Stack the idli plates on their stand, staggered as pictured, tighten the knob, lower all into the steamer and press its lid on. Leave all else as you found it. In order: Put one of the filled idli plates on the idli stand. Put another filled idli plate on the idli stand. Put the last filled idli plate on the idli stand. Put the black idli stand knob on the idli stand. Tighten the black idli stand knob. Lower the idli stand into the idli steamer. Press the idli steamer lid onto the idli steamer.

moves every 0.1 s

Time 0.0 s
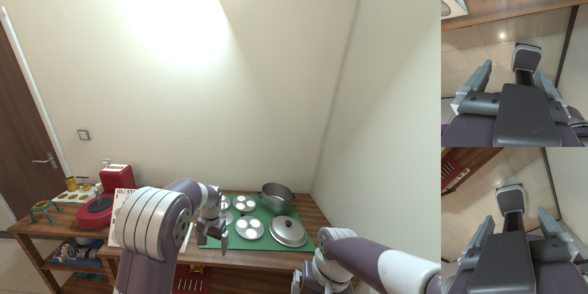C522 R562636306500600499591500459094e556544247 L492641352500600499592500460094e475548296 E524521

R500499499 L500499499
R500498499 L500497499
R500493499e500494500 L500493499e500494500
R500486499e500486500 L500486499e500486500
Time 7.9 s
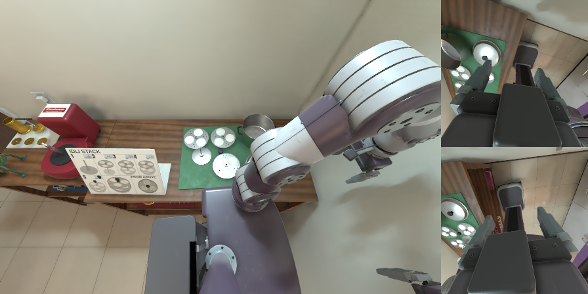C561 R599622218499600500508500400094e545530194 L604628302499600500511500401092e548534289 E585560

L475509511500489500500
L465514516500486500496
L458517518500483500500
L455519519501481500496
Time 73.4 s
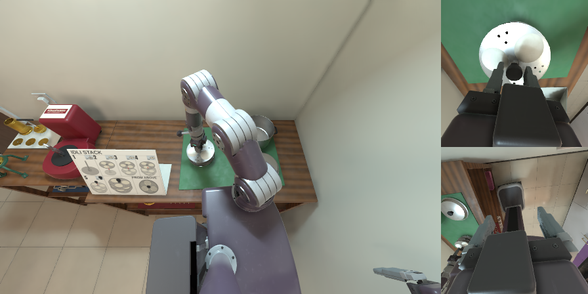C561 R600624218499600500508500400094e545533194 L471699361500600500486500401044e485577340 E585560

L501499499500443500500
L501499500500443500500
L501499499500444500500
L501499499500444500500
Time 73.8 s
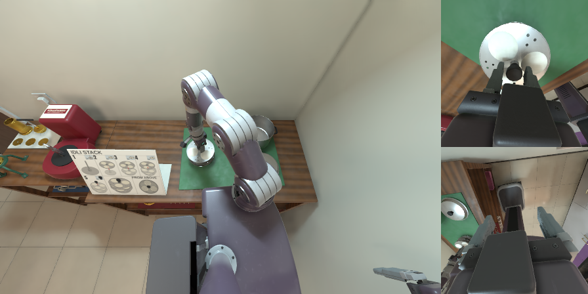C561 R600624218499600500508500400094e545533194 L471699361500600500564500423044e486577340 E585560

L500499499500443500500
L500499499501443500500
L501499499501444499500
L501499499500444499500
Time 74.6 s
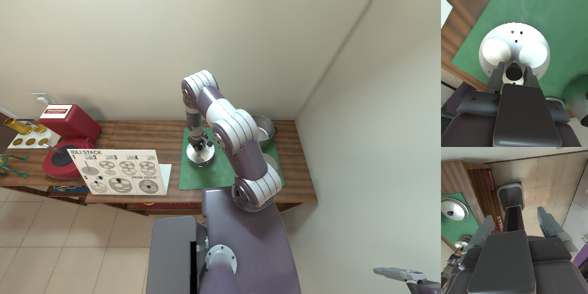C561 R600624218499600500508500400094e545533194 L471699361500600499570501571044e486577340 E585560

L500499499501443500500
L501499499501444499500
L501499500500444499500
L501499500500443500500
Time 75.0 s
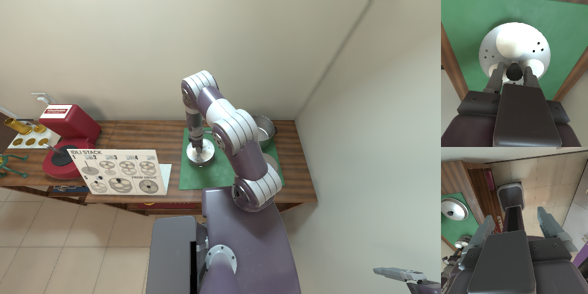C561 R600624218499600500508500400094e545533194 L471699361500600500494500600044e486577340 E585560

L501499500500443500500
L501499499501444500500
L500499499501444500500
L500499499500444500500
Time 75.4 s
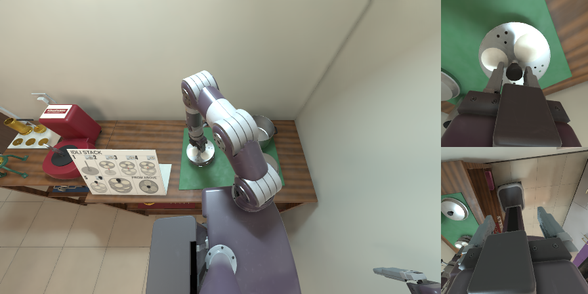C561 R600624218499600500508500400094e545533194 L471699361500600500422500563044e486577339 E585560

L501499499500444500500
L501499499500445500500
L501499499500448500500
L501499499500456500500
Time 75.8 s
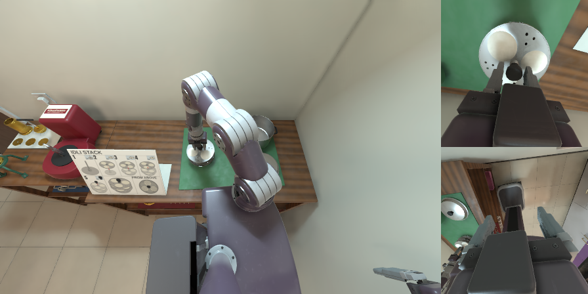C561 R600624218499600500508500400094e545533194 L471699361500600500401500487044e486577339 E585560

L501499499500475500500
hold
hold
L500499499500500500460
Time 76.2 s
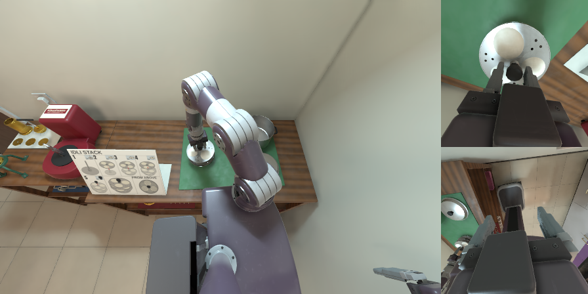C561 R600624218499600500508500400094e545533194 L471699361501600500406500466044e486577339 E585560

L500499499501500500460
L501499499501500501467
hold
hold
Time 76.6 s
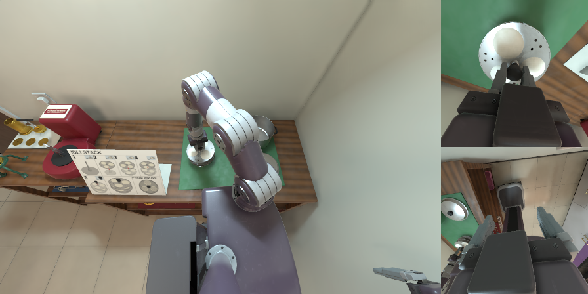C561 R600624218499600500508500400094e545533194 L471699361500600500406500465032e486577339 E585560

hold
hold
hold
L501499499499506500500
L501501499499526500500
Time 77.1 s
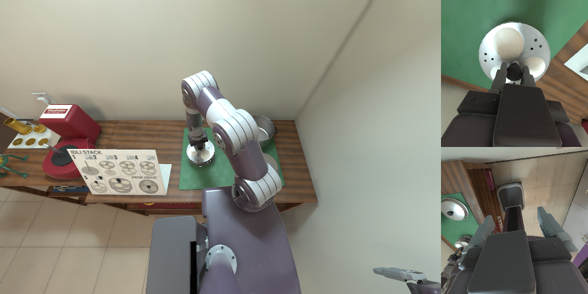C561 R600624218499600500508500400094e545533194 L471699361500600500405500468032e486577339 E585560

L501502499500545500500
L501503499500554500500
L501503499500557501500
L501503499500557501500
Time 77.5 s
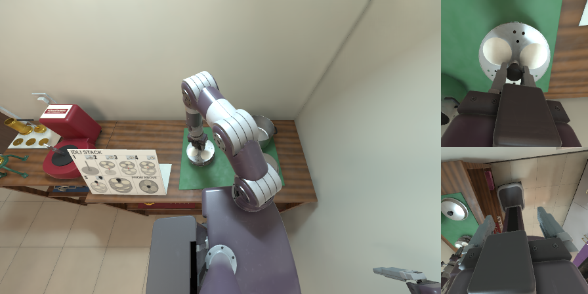C561 R600624218499600500508500400094e545533194 L471699361500600500408500540032e486578340 E585560

L501503499500557500500
L501503499500557500500
L501503499500557500500
L501502499500557501500
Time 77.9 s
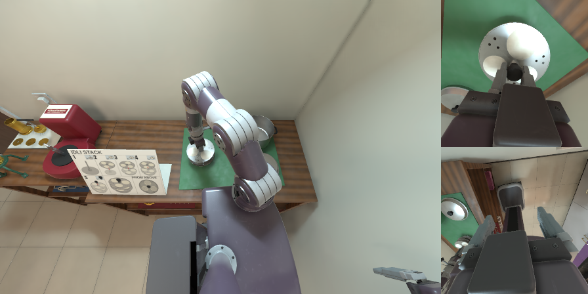C561 R600624218499600500508500400094e545533194 L471699361500600500468500595032e486578340 E585560

L501502499500557501500
L501503499500557500500
L501503499500557500500
L501503499500557501500
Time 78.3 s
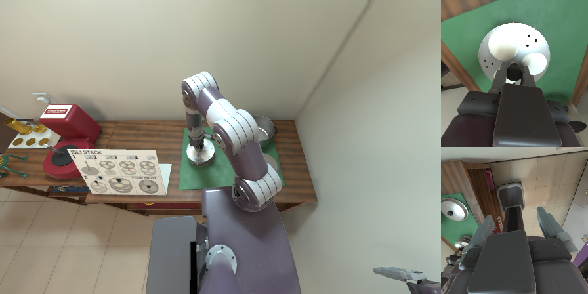C561 R600624218499600500508500400094e545533194 L471699361500600500540500592032e486578340 E585560

L501502499499554501500
L501503499499544500500
L501503499499535500500
L501503499500532501500
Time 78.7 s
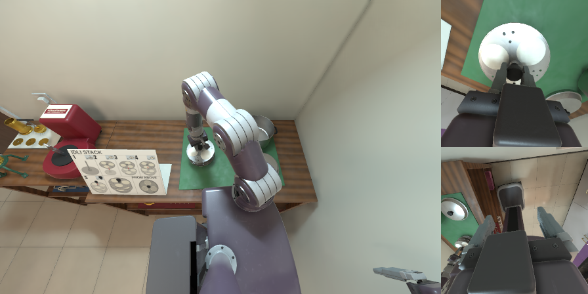C561 R600624218499600500508500400094e545533194 L471699361500600500590500544032e486578340 E585560

L501502499500533501500
L501503499499534501500
L501503499499534501500
L501503499500533501500
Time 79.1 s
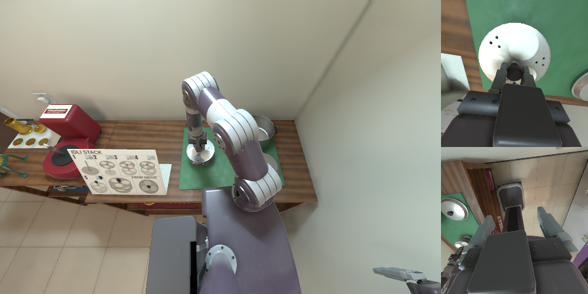C561 R600624218499600500508500400094e545533194 L471700361500600500600500491032e486578340 E585560

L501503499500531500500
L501502499500524500500
L501503499500517500500
L500499500500496500500
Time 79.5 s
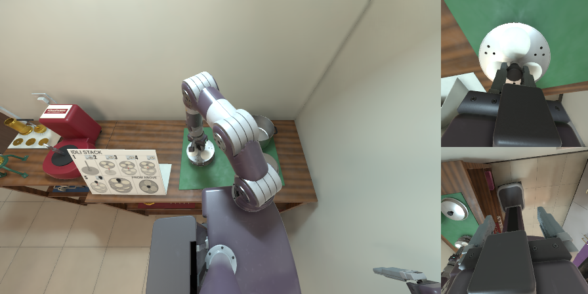C561 R600624218499600500508500400094e545533194 L471700361500600500591500458032e486578339 E585560

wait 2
L501499499
hold
L501500499500500500500
L501501499500504500500
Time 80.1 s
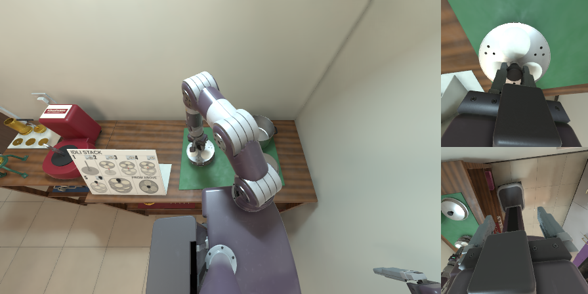C561 R600624218500600500508500400094e545533194 L471700361500600500594500465032e486578339 E585560

L501503499500508500500
L501503499500510500500
L501503499500510500500
L501503499500510500500
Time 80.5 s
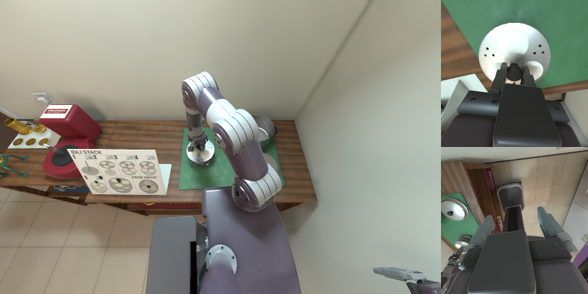C561 R600624218499600500508500400094e545533194 L471700362500600500589500455032e486578340 E585560

L501503499500508500500
L501503499500505500500
hold
hold
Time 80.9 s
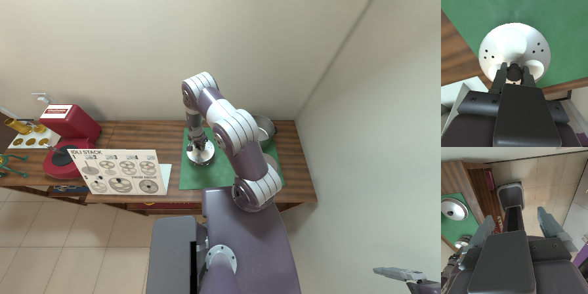C561 R600624218499600500508500400094e545533194 L471700362500600500587500450032e486578340 E585560

L500496499500501500500
L501490499500502500500
L502476500
L504462501
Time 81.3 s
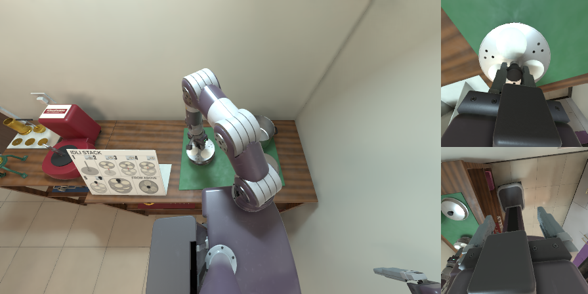C561 R600623217500600499508499400094e545533193 L472694361501600500586499448032e487575337 E585560

L512452503
L520446506
L531450512
L540460516
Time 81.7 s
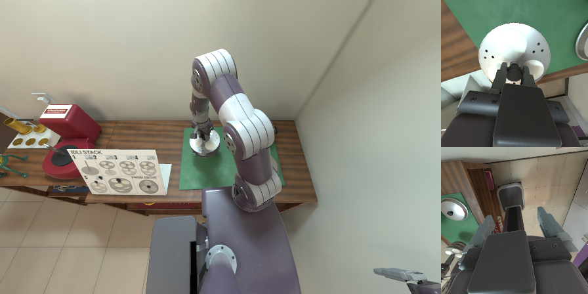C561 R600624217500600500508500400094e545533194 L479677364500600500586500449032e497559333 E585560

L548472519
L551479521
L554484520
L554485520
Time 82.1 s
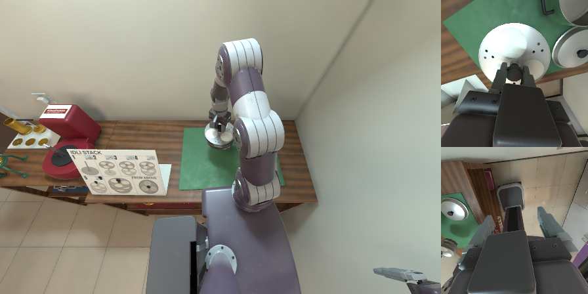C561 R600624217500600499508500400094e545533193 L503668373500600499586500449032e511554334 E585560

L554486520
L554486521
L554487521
L554487521
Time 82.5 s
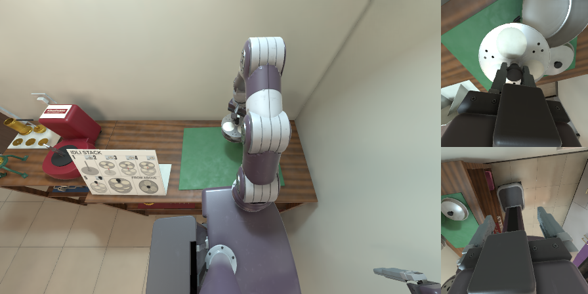C561 R600624217499600500508500400094e545533193 L525664382500600499586500449032e523554336 E585560

L554487521
L554487521
L553489520
L550491519
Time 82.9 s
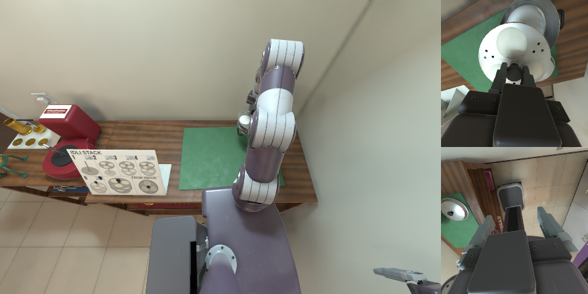C561 R599624217499600500508500400094e544533193 L547661390499600499586500449032e535557339 E585560

L541496516
L531501512
L518503506
L507502502
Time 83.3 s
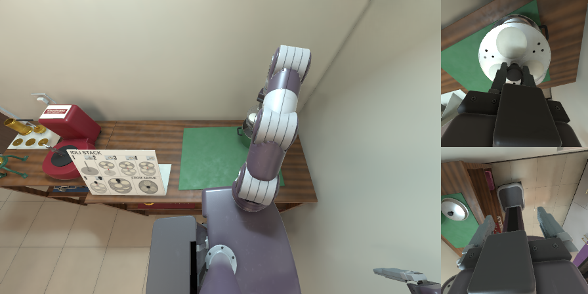C561 R599624217499600500508500400094e544533193 L558664394500600500586500448032e542562342 E585560

L501500500
hold
hold
hold
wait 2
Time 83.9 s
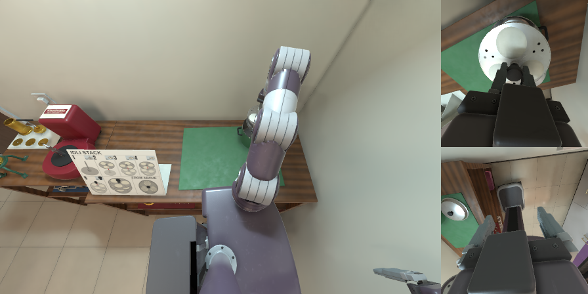C561 R599624217499600500508500400094e544533193 L558664395500600500586500448032e543563343 E585560

L498496498
hold
hold
hold
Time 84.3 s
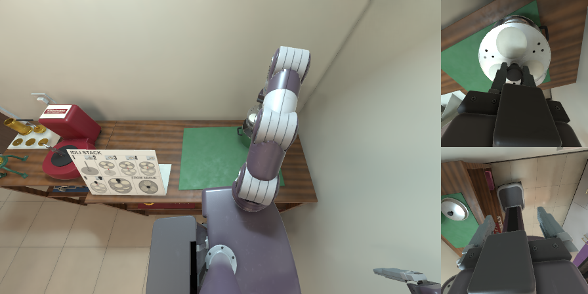C561 R599624217499600500508500400094e544533193 L558664395500600500586500448032e543563343 E585560

L499502498499501500500
L499510498499502501500
L499523498
L500532499
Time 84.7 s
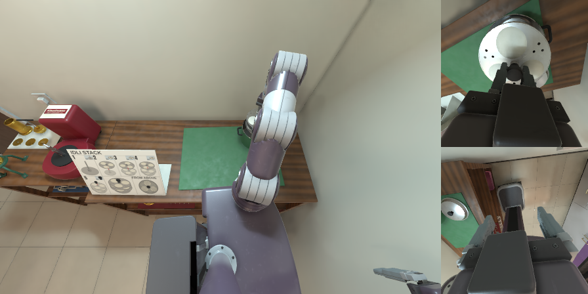C561 R599624217499600500508500400094e544533193 L558670395499600499585501447032e544567346 E585560

L499537498
L499537498
L499537498
L499535498
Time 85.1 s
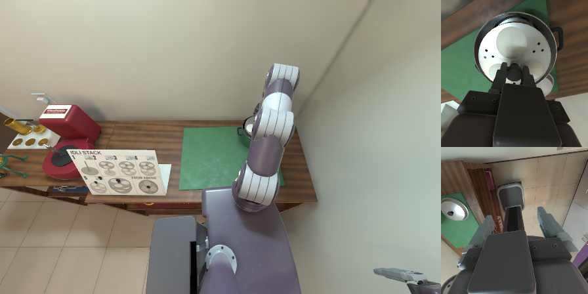C561 R599624217499600500508500400094e544533193 L558691395499600499585500447032e545579351 E585560

L499525498500500500500
L499515498
L500507498
L499504498
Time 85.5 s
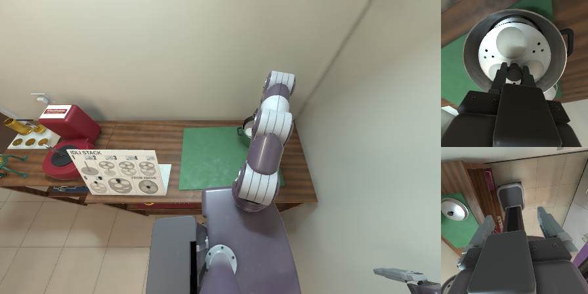C561 R599624217499600500508500400094e544533193 L558698394499600499585500447032e546586353 E585560

hold
hold
hold
L499501498500500500516
L499500498
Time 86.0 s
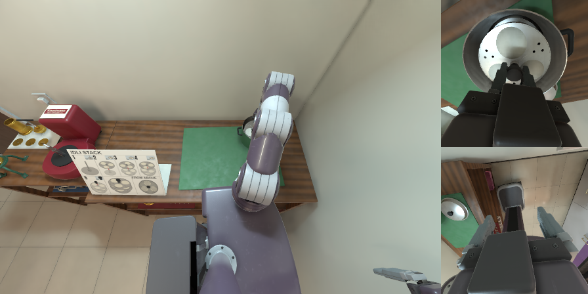C561 R599624217499600500508500400094e544533193 L558699395499600499585500447032e546587354 E585560

hold
hold
hold
L500499499
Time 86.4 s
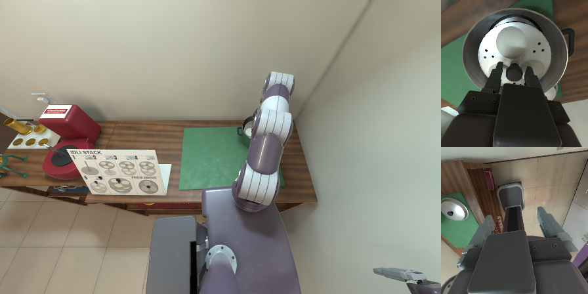C561 R599624217499600500508500400094e545533193 L558699395499600499585500447048e546587354 E585560

hold
hold
hold
L499492499
L499485498500501500500
